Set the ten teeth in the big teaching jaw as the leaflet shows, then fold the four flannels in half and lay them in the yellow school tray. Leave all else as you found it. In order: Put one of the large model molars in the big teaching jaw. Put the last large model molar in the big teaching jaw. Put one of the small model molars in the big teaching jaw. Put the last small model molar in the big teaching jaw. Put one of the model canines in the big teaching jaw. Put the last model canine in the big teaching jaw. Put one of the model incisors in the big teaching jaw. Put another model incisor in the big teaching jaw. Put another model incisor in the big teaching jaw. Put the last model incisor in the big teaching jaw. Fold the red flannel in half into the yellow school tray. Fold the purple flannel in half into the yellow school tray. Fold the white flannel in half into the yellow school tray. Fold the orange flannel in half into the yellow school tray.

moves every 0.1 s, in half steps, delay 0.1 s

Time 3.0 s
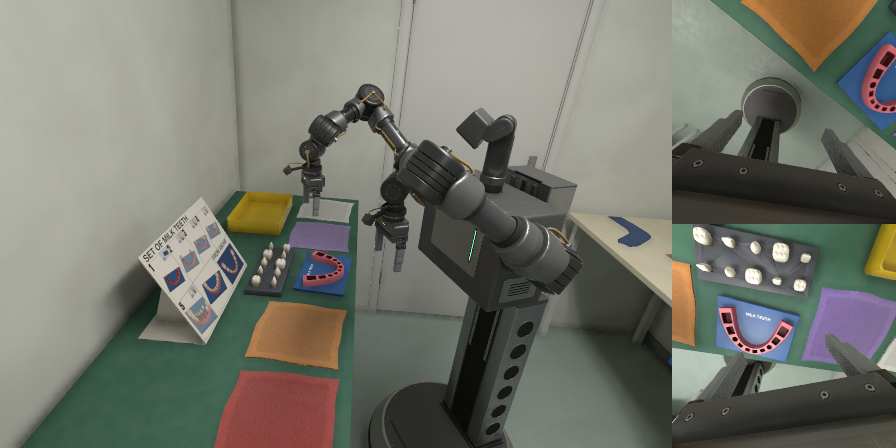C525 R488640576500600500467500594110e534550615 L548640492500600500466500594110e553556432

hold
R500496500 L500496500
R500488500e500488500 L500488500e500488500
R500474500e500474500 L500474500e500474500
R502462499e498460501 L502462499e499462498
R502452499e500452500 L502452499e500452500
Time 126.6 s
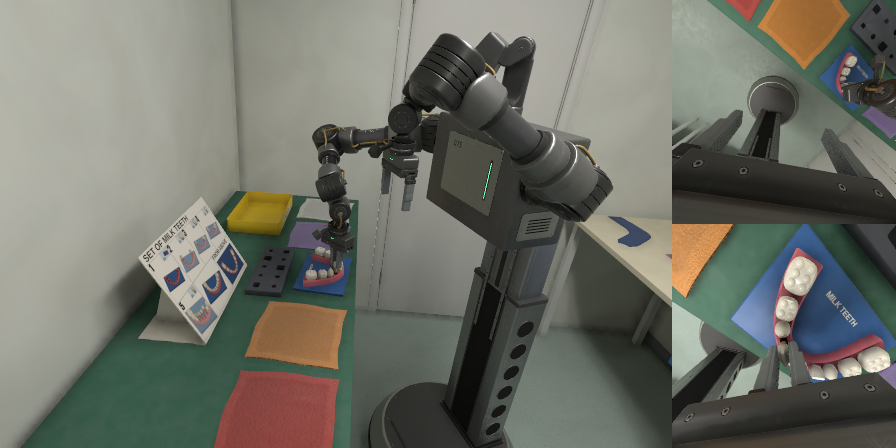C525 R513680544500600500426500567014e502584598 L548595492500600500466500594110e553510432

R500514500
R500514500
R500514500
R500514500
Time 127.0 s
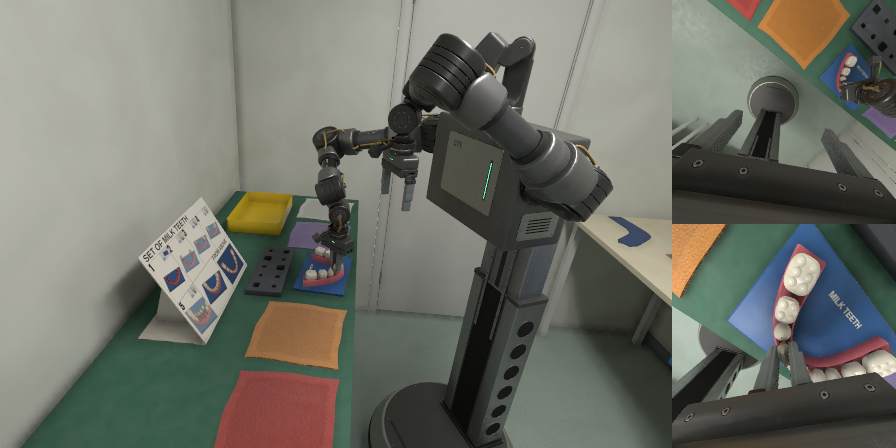C525 R513683544500600500426500567014e502586598 L548595492500600500466500594110e553510432

R500514500
R502514499
R502514499
R500514500
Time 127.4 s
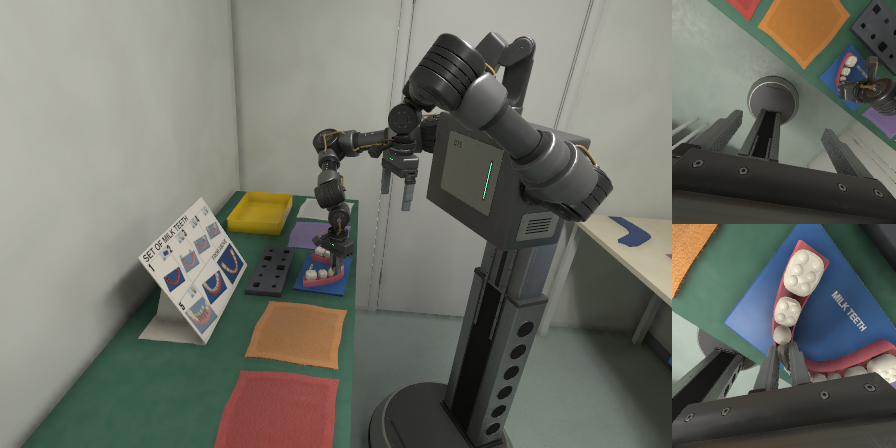C525 R513685544500600500426500567014e502588598 L548595492500600500466500594110e553510432

hold
hold
hold
hold
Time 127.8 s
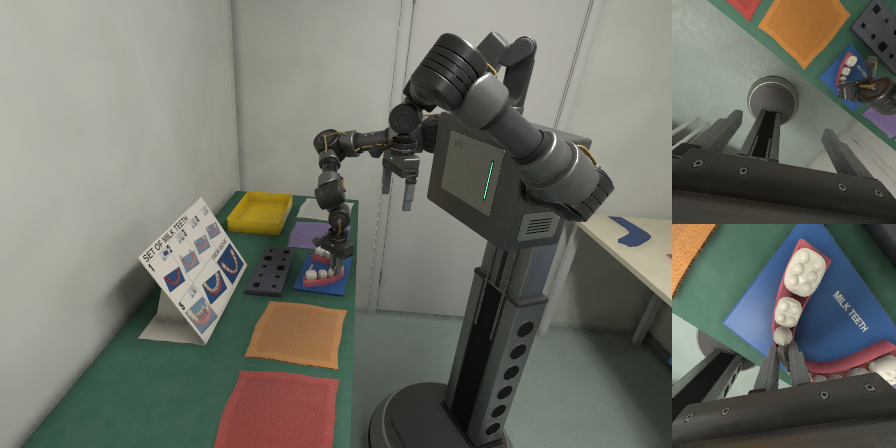C525 R513686544500600500426500567014e503588597 L548595492500600500466500594110e553510432

R500508500500500500514
hold
hold
hold
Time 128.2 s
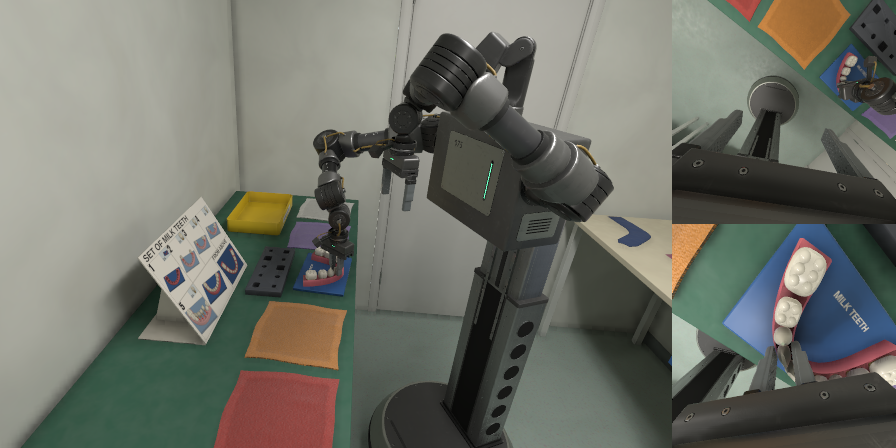C525 R513686544500600500426500567027e503589597 L548595492500600500466500594110e553510432

R498498501
R498486501
R500472500
R500464500
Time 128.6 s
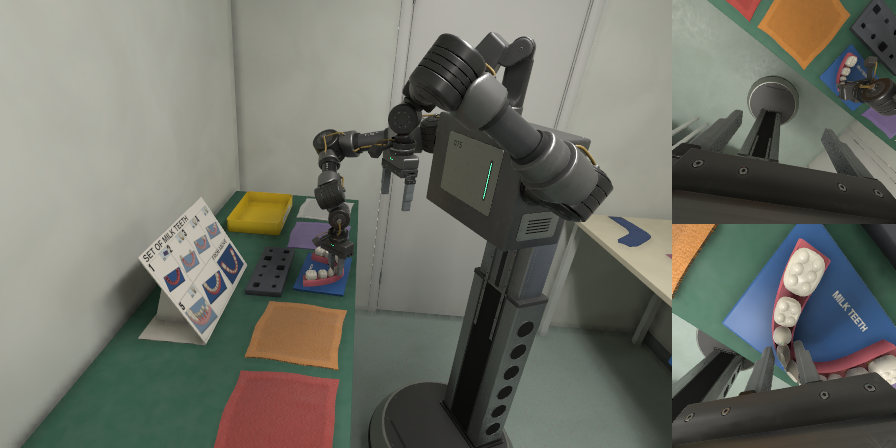C525 R513685544500600500426500567028e503588598 L548595492500600500466500594110e553510432

R502464499
R500464500
R500460500500500500514e493468498
R500448500
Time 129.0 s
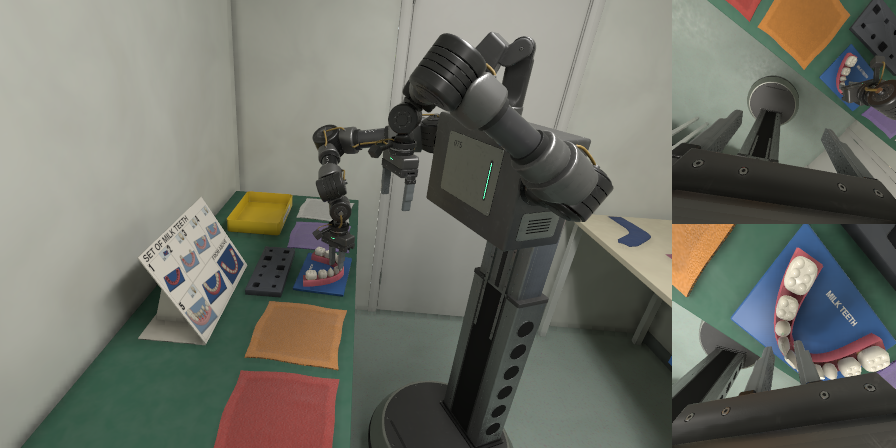C525 R513678544500600500426500567028e502584598 L548595492500600500466500594110e553510432

R500440500500500500528e490448498
R500434500e489436493
R500434500502500499520e489434493
R502434499e491430495
